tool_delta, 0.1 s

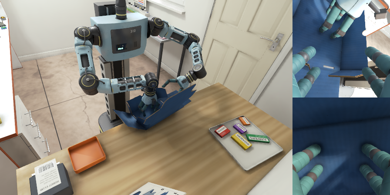R 53 715 696, 0 100 0, 85 0 53, 60, tips 18 -38 131, 19 38 131, -19 39 131, -19 -38 131. L 170 634 784, -79 58 -21, -57 -56 60, 72, tips 19 43 131, 19 -45 130, -19 -43 131, -19 43 131. Base. Camera 1513, 4 66 75, 100 -5 0

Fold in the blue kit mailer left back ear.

R499500507500500500497t500502500i500499501m500499500r500500500 L491504511494500493510t500500500i500490500m500499500r500500500 B500500500
